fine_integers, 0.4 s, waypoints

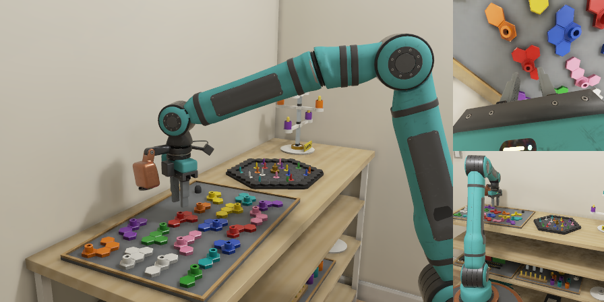R 768 -16 70, 0 0 -100, -75 67 0, 36. Camera 433 1058 511, 18 -95 -26, -98 -19 0
76809,-1642,7012,12840,-28667,8,3555

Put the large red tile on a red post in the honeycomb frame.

76851,-1744,3138,12849,-28691,-22,3555
